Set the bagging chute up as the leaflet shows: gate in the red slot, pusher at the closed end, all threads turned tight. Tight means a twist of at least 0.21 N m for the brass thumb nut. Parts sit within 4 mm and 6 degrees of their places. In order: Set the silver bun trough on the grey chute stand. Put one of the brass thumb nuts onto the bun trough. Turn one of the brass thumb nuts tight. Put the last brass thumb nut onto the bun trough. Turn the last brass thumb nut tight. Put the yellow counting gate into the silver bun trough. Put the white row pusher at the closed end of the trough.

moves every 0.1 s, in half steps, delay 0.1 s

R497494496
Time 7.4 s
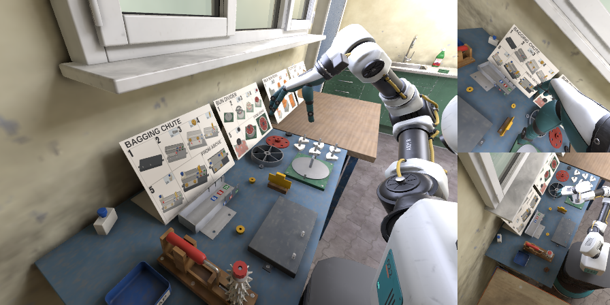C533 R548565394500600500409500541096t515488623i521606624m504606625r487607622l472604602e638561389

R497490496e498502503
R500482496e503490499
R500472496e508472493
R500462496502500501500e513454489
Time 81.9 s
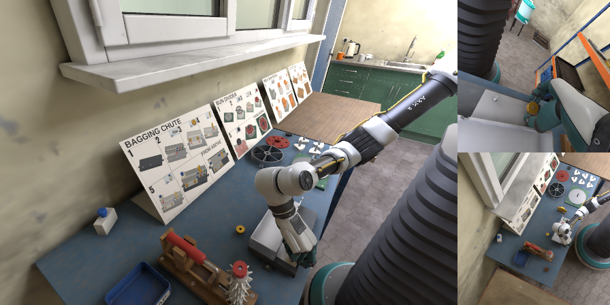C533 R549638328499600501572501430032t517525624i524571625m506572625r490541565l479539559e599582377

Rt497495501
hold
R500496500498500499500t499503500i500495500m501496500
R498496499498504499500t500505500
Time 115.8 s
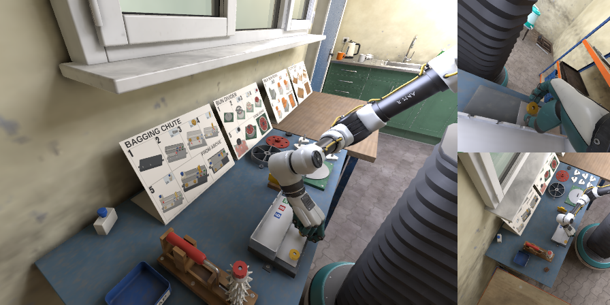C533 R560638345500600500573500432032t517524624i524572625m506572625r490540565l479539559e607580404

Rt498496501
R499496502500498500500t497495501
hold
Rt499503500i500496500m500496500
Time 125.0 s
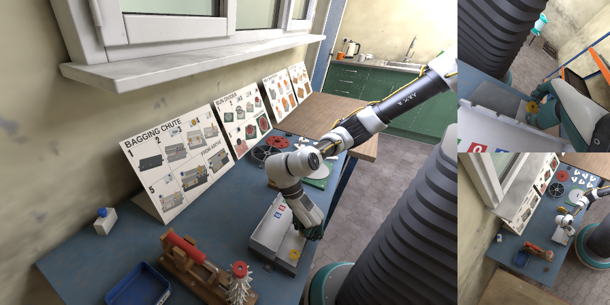C533 R560638346500600500576500435023t515530625i524567626m506569626r490540566l478539559e605581400

R502498501500528500500t503524491i498488496m500487495r500500497l501500497
R502498501500572500500t502522492m499489496
R502496501500598500500t502524491i498487496m499487495r500500497l501500497
R503496499499602502500t503526490i498485496m499486495r500500497
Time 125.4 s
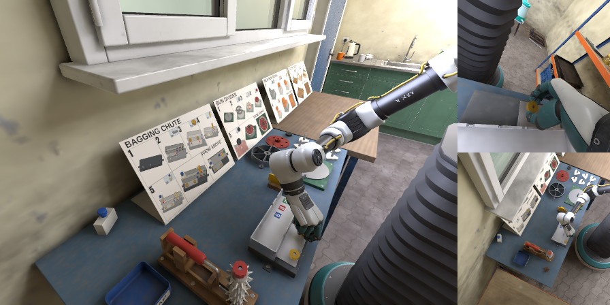C533 R560638346501600500551500414019t515532624i524566625m506567625r490540563l479539557e607579408

R503496499499598502500t504529488i498484495m500484494r500500497l500500498
R501496498499594502500t503527488m500485494r500500497l500500498
R501496498499592502500t503525490i497485495l500500498
R501496498499590502500t503522491i497487495m500487495r500501498l500501498
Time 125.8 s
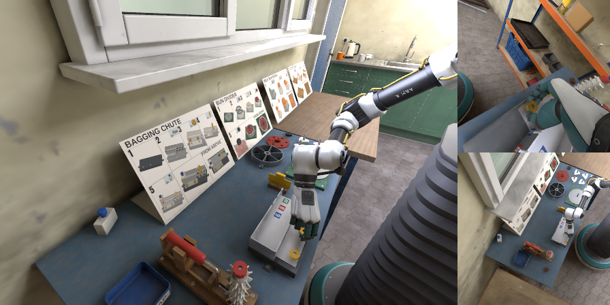C533 R560638346501600500483500401018t515533624i525566625m506567625r491540559l479539554e617575424

R499496497501590503500t502520493i497488496m500488496
R499496497502590501500t501518493m500489496r499501498l500501499
R499496497502596501500i498489497r499501499l500501499
R498496499502594501500t500518494m500490497
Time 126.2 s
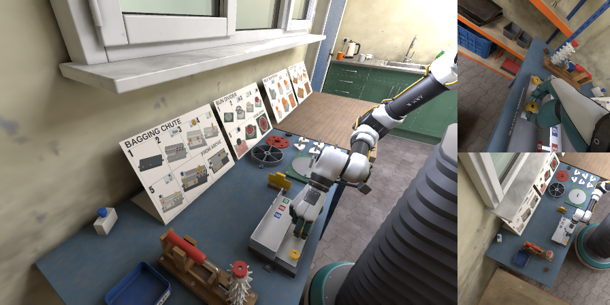C533 R561638346501600499426500433019t516532624i524566625m506566625r490541557l479541552e634584419

R498496499501562503500t501519493m499490496r500502499l500501499
Rt501521493i498488497m499489496
R499496502502504501500t501521492
Rm500490496
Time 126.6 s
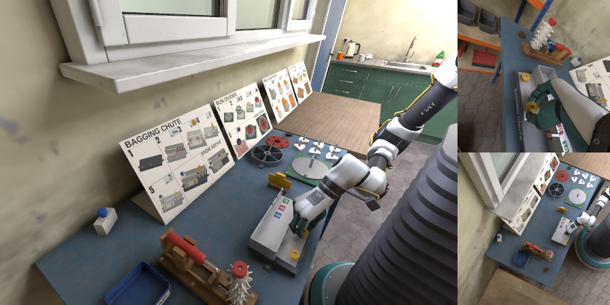C533 R561638345500600499407500464019t516531624i524566625m506566625r490543556l478542551e646592406

Rt500520493i498489497m500491497
R497496501502498501500t500515495i499492497m500493497
R497496501502490501500t500505499i499497499m500498499
R497496501502478501500t500499500i500501500m500501500
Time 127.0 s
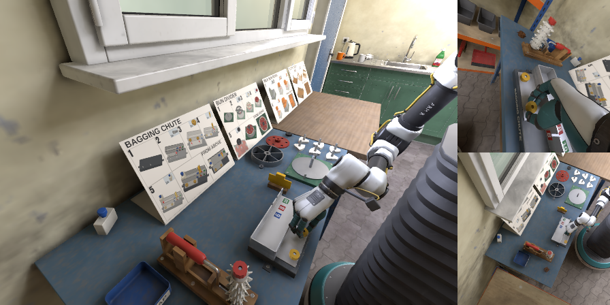C533 R561638345500600499407500464020t516531624i524566625m506566625r490543556l478542551e646592405

R497496501502448501500t500497500i500503500m500503500
R498498499500416500500t499496500i500505500m500505500
R498498499500402500500t498493500i500506500m500506500r500499502l500498504
R501496498500404500500i499503500m500503500r500498506l500499503
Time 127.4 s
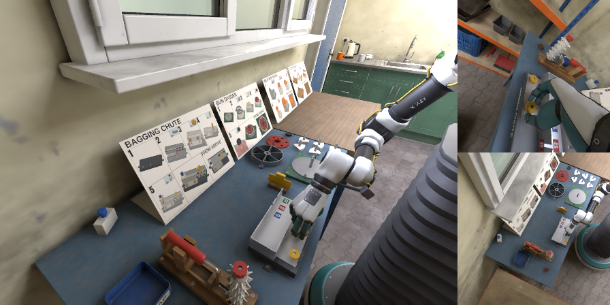C533 R560638346500600500431500428028t516527624i524570625m506570625r490543556l478542551e637587415

R501496498498408499500r500499504l501498505
R500496496498406499500l500500503
R499494497498404499500r500500502l500500503
R499494497498402499500l500500502
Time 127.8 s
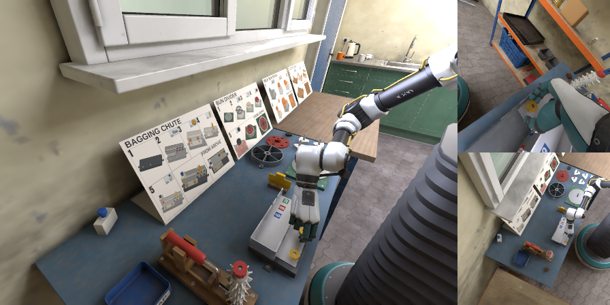C533 R560638346500600501491501400035t515522624i523572625m506572625r490541561l478540556e619576423

R499494497498400499500r500500502
R501494498499394497500r500500502l501500501
R501494498501392498500r500500502l501500501
R499494497498424499500r500500502
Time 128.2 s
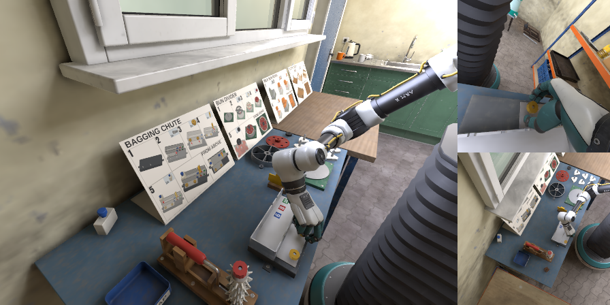C533 R560638346500600501567501426033t517525624i523572625m506572625r490541564l479540558e607580405

R497494498498466499500l500499501
R499496502t498496500r500499501
Rt497495500r500499501
Rt498501500i500497500m500497500
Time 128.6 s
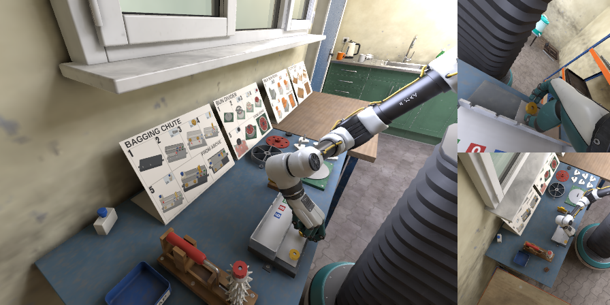C533 R560638346500600500577500436032t516525624i523572625m506572625r490540566l478539559e605582400

R497498501500502500500t499503500i500495500m500495500
R497498501500506500500i500495500
R500498500500502500500t500503500i500495500m500495500
R502496501500496500500i500498500m501500500
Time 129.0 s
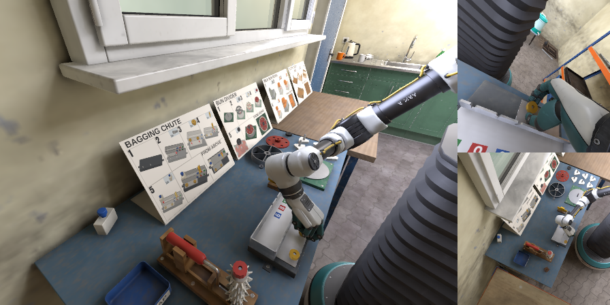C533 R560638346500600500575500434025t515528624i523568625m506569625r490540566l478539559e605581400

Rt501505499i500497499m500496499
R500498500500506500500t502519494i499489497m499489496r500501498l501501498
R502498501500542500500t504533485i498482494m499481492r500500497
R502498501500582500500t505536482i497480493m499480491r500500497l501500497
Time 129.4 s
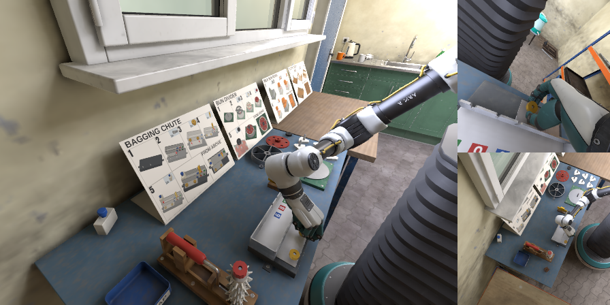C533 R560638346500600500573500432020t515532623i524566625m506567625r490541565l479539558e605581401

R502496501499600502500t504535483i497479493m499480491r500500497l500500498
R503496499499600502500t504533485i497480493r500500497l500500498
R503496499499598502500t503530486i496481493m501482492r500500497l500500498
R501496498499596502500t503526488i496483494m501484493r500500497l501501498
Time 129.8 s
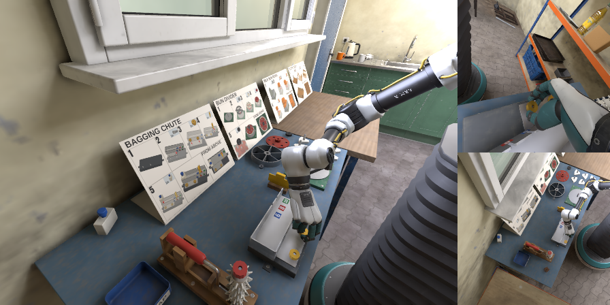C533 R560638346501600501512500401018t515533623i525565625m504566625r490540561l479540555e612576419

R501498498499590502500t502522491i497486495m501487495l500501498
R501496498499590502500t501519493i498487496m500488496r500501497l500501498
R501496498501590503500t500512496i498491497m500492497l500500498
R499498497502594501500t500510497i498491498m500493498l500501498
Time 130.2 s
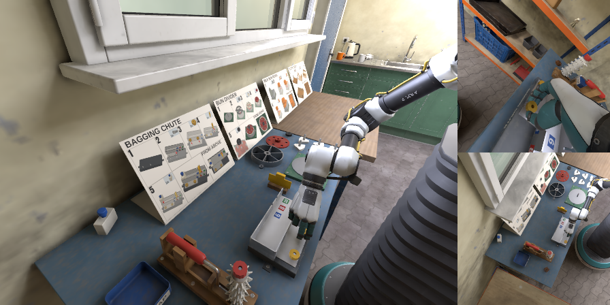C533 R561638346501600499441500419019t516532623i525566625m506566625r490541557l479541552e631582421

R498498499502596501500i498492498r499501499
R498496499502586501500t500513496i498491497m500492497
R500496500502550501500t500514495r499501499
Rt500515495i498491497r500502499
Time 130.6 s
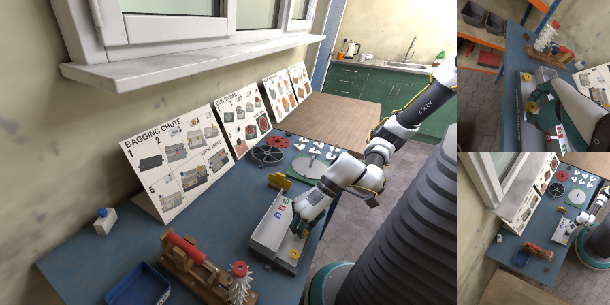C533 R561638345501600499408500462020t516531624i524565625m506566625r490542556l478542551e644591408

Rt500517494i498490497m500491496
R499496502t501523492i497487496m500489496r500501500
R499496502502496501500t500514496i498492498m500493498
R497496501502488501500t500502500i500499500m500499500r500499500
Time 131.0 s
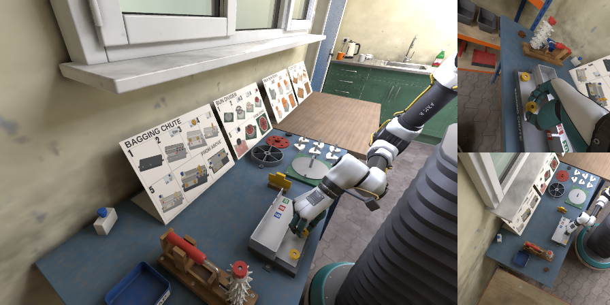C533 R561638345501600499407500464019t516531624i524566625m506566625r490543556l478542551e645592405

R496496500502470501500t500498500i500502500m500502500
R498498499502438501500t499496500i500504500m500504500
R498498499500410500500t498495500i500505500m500506500r500500501l500499501
R498496499498402499500t498494500i500505500r500499502
